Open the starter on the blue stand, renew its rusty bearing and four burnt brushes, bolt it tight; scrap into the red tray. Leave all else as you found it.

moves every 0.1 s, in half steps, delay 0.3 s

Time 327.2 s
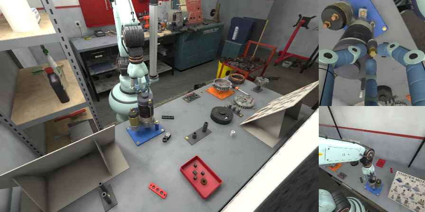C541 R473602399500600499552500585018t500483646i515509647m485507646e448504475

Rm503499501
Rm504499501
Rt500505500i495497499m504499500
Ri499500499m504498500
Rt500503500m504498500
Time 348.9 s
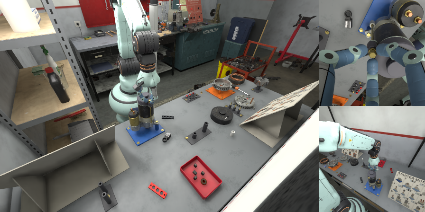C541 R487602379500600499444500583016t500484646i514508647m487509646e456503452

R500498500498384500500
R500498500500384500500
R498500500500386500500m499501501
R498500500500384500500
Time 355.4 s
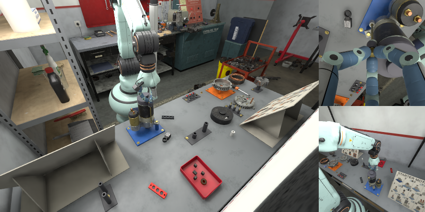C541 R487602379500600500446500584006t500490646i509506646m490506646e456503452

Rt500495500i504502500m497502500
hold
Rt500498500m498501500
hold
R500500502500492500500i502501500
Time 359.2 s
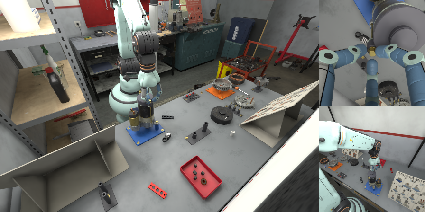C541 R487601379500600500545500589016t500484647i512508646m485509647e456503452

Rt500501499i500499500m502499499
R500502500t500504497i495496497m505497496
Rt500507496i490493495m509494494
R500502500500510500500t500509495i489492493m511493493
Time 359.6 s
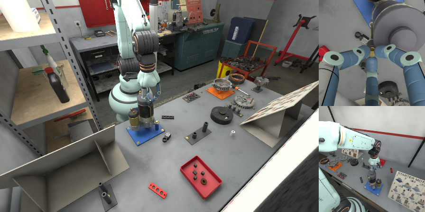C541 R487601379500600500545500589008t500489648i511507646m490506648e456503452

R500500500500550500500i489493494
R500500498500592500500
R500502498500610500500t500507497i491495496m509495495
R500502500500614500500t500508496i490494495m510494494
R500500500500616500500
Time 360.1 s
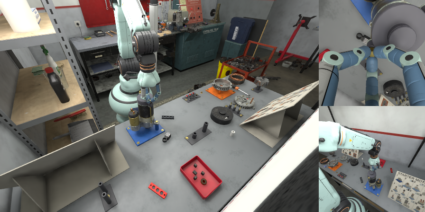C541 R487602379500600500559500581006t500489646i510506646m491506646e456503452

R500502500500616500500
R500502498500616500500
R502502500500614500500
R502502500500616500500i488495493m508494495
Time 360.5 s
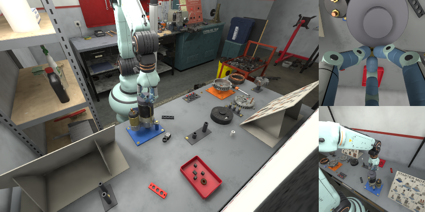C541 R487602379500600500600500509006t500489646i510506646m491506646e456503452

R500502500500616500500
R500502500500614500500
R502502499500614500500
R502502499500616500500
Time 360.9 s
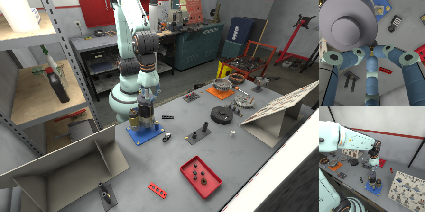C541 R487602379500600500570500429005t500489646i510505646m492505646e456503452

R500502498500616500500
R500502498498616500500
R500502498498614500500
R500502498498614500500i490495495
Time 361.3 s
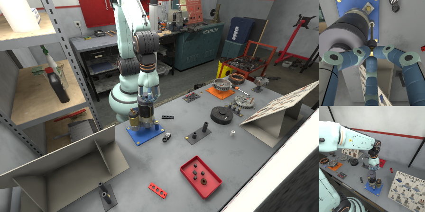C541 R487602379499600500491500400005t500489646i509505645m491505646e456503452

R500502498500616500500
R502502499500616498500
R500502498498614500500
R500502498500616500500
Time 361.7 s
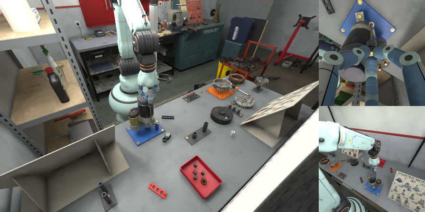C541 R487602379499600500418499443005t500489646i509505645m491505646e456503452

R500502498500616500500
R500502498500614500500
R500502498498608500500
R500502498500568500500
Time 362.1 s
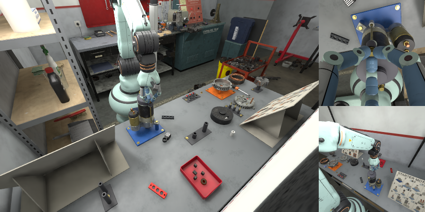C541 R487602379500600500404500527005t500489646i509506646m491505646e456503452

R500502498500522500500m510494494
hold
Ri491494494
Rt500506497i493495496m508495496
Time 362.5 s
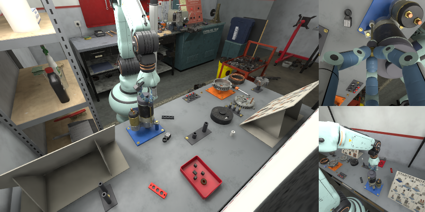C541 R487602379500600500445500583005t500490646i509506646m491505646e456503452

Rt500502499i498498499m503498499
Rt500499500i501501500m499501500
Rt500497500i503502500m497502500
Rt500495500i504502500m496502500
R500502500
Ri503502500m498501500
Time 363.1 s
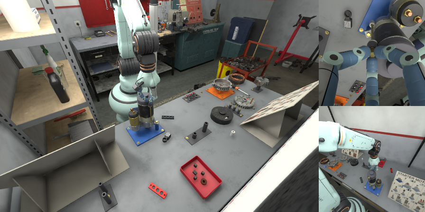C541 R487602379500600500446500584008t500489646i510507646m489507647e456503452

hold
R500500500500492500500
R500500500500452500500
R500498502500408500500
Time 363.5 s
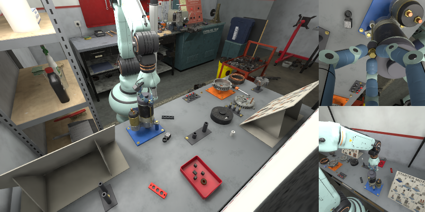C541 R487602379500600500446500584015t500484646i513508646m486508647e456503452

R500496502500388500500m500502500
R498498501500384500500i499500500m500504500
R498498500500386500500
R500496498500386500500t500499500i500499500m499501500
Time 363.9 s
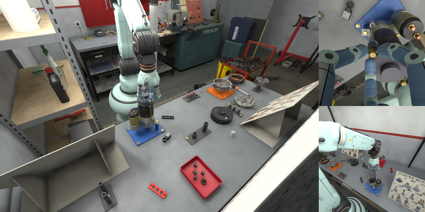C541 R487602379500600500414500551016t500484646i514509646m486506646e456503452

R500498500500384500500m498502501
R500500500500386500500
R500500500500386500500i501500501
R500500500500384500500
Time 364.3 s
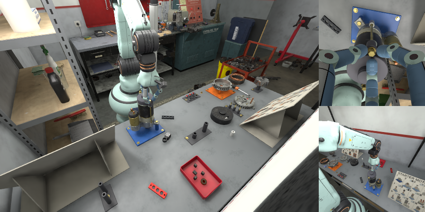C541 R487601379500600500406500467017t500484646i513509646m486508646e456503452

R500500500500384500500
R500500500500384500500t500499500
R500500500500386500500
R500500500500386500500
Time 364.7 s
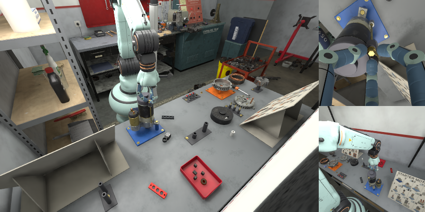C541 R487601379500600500465500406018t500483646i515509647m485509646e456503453

R500500500500384500500
R500500500500386500500
R500500500500386500500
R500500500500384502500
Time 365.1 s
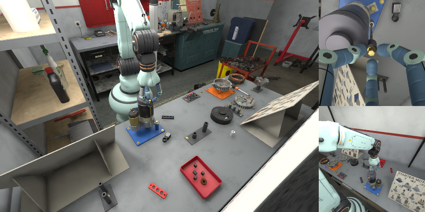C541 R487601379500600500549500413019t500482646i515509647m485509646e456503453

R500500498500384502500
R500500498500384500500
R500502500500384500500
R500504502500384500500
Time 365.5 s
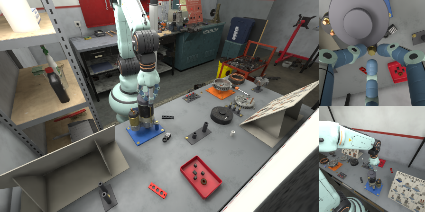C541 R487601379500600500598500481019t500482646i515509647m485509646e456503453

R500504500500384500500
R500504500500394500500
R500504500500434500500i501500500
R498504500500476500500
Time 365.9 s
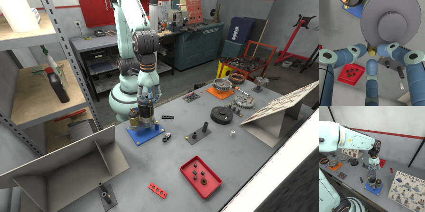C541 R487601379500600500577500563019t500482646i514509647m485509646e456503452

Ri505499501
R498502501i506499501
Rt500504500i505499501m504498500
Ri504500501
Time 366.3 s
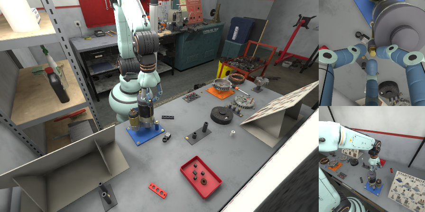C541 R487602379500600500546500589017t500482646i511509645m485509646e456503452

Rt500504500m504498500
Rt500504500m504497500
Rt500504500m504497500
Rt500504500m504497500
Rm501500500
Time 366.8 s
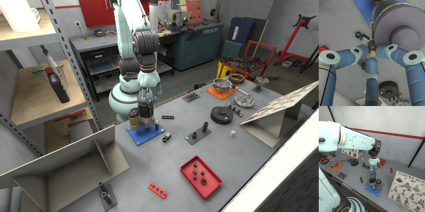C541 R487602379500600500546500589012t500486646i512508645m488507646e456503452

Rt500503498i498498499m505497497
Rt500507496i493495497m510494494
Rt500510494i489492494m514492491
R500502502500508500500t500509495
R500502500500546500500i492494495
R498502500500586500500t500508496i493496496m512493493
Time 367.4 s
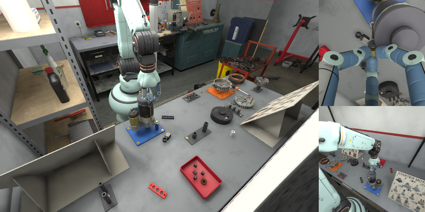C541 R487602379500600500546500589006t500490646i510507645m491505647e456503452

R498502501500606500500t500506497i494497497m510494494
R500502502500610500500
R500502502500610500500
R500502502500608500500t500508496i493497496
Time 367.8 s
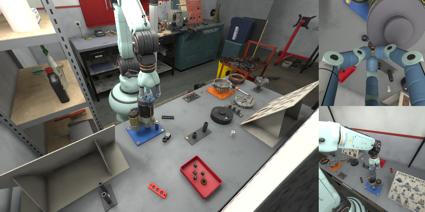C541 R487602379500600500578500562005t500490646i510506644m492505646e456503452

R502502500500610500500i492496496m512493493
R502502500500610500500t500509495i491496495m512493492
R501502502500608498500
R501502502500610498500t500505498i495500498m505496497
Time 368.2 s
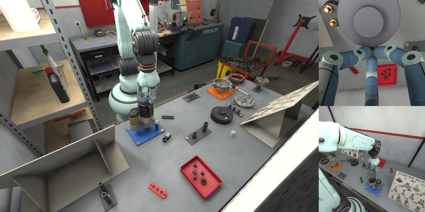C541 R487602379500600499599500485005t500490646i510506644m492505646e456503452

R504504501500610500500t500504499i498501500m504497498
R504504501500612500500
R502504499500610498500
R502504499500608498500
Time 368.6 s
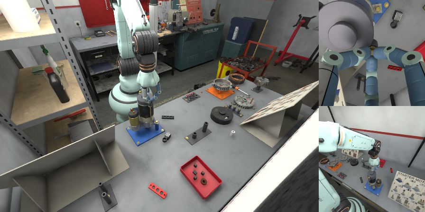C541 R486602379500600499557500418004t500490646i509506644m492504646e456503452

R504504499500610500500
R505504497500610500500
R503504497500610500500t500504497i499500500m506496496
R503504497498608500500
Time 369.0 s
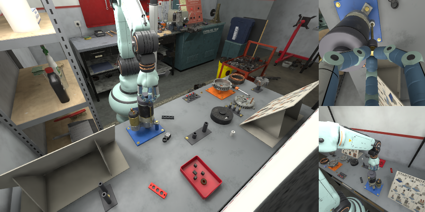C541 R486602379500600500479500402005t500490646i509506644m491505646e456503452

R503504497498610500500
R501504496498610500500
R501504496500610500500t500504498i500501500m505495497
R501504496500608500500
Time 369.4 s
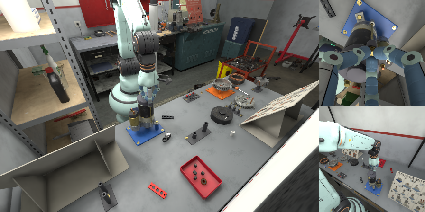C541 R487602380500600500414500449005t500490646i509506644m491505646e456503452

R501504496498610500500
R501504496498602500500
R499504496500564500500
hold
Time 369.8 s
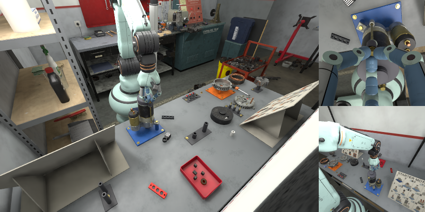C541 R487602379500600500404500528005t500490645i509506644m491505646e456503452

hold
hold
Rt500502499m503497498
Rt500501500m501500500
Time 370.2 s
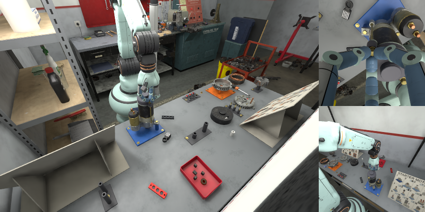C541 R487602379500600500421500562005t500489646i509507644m491505646e456503452

Rt500498500i502501500m498501500
R499504498t500496500i503502500m497502500
hold
Rt500498500i502501500
Ri498499500
hold
R500502500500480500500m498502501
R500500500500444500500
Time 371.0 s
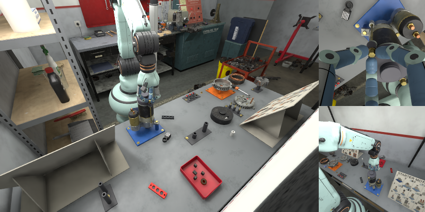C541 R487602379500600500421500562011t500486646i512508644m489506645e456503452

R500498500500418500500m498502502
R500500498500408500500
R500502500500406500500
R500504500500408500500
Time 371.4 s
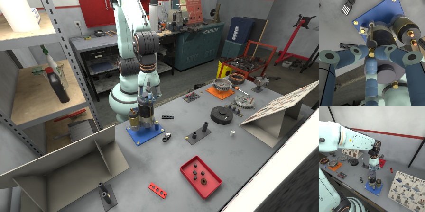C541 R487602379500600500408500538011t500486646i509507644m488506645e456503452

R500504500500428500500m499503501
R498504500500466500500
Rm499504501
Rm499505501
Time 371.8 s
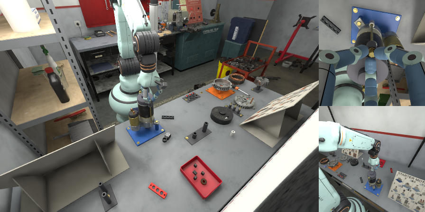C541 R487602379499600500404499471010t500486646i509507644m487505646e456503452

hold
Rt500503501i502499503m503501501
Rm502500501
Rt500503500i501499502m502499501
Rt500499500i497498501m503499501
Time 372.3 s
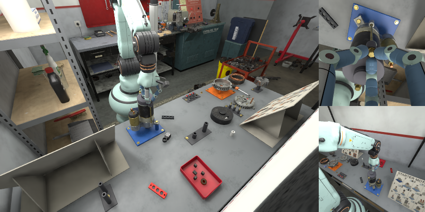C541 R487602379499600500407499463010t500486646i509507644m488506645e456503452

Rt500499500i496498500m499501501
Ri498499500
Rt500506498i495497496m505498497
Rt500511495i489494492m511494493
Rt500514493i485491489m516491490
hold
R500502498500520500500i486492491
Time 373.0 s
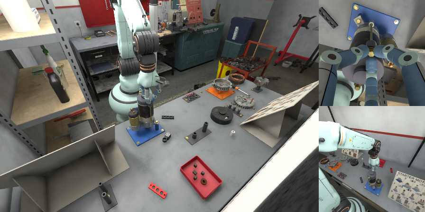C541 R487602379499600500407499463008t500487647i510506647m490505646e456503452

R500504498500556500500t500508496i491495495m510494495
R500506500500582498500t500503498i498500500m504498498
R502508499500590500500t500502499i497498499m504498498
R502508499500572500500t500503499i495498498m505497498
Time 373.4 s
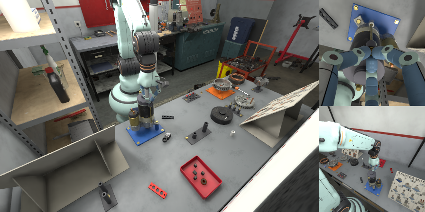C541 R487602379499600500405499468002t500490646i507503644m492504644e456503452

R500508498500534500500t500504498i494497497m506496497
Rt500505497i493496496m507495496
R502508499500504500500t500506497i492496496m508495495
Rt500507497i491495495m510494495
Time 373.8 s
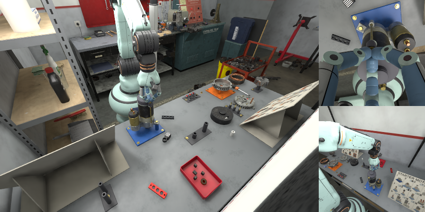C541 R487601379500600500403500524001t500491645i507504644m493505644e456503452

Rt500507497i490495494m511493494
Rt500505497i491496495m509494495
Rt500499499i498499498m502498498
Rt500492501i505504501m495502501
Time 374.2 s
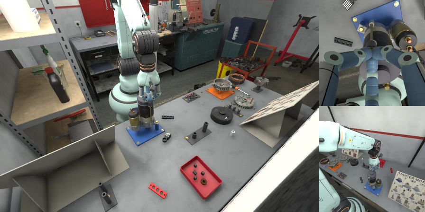C541 R487601379500600500404500529000t500493644i507504644m493505645e456503452

Rt500490502i508505502m492504502
Rt500490503i509506503m491505503
R500506500t500495502i507504503m490505504
R500498500t500499501i503502501m492503503
R500490500m492504503
R500488500i499500500m493503503
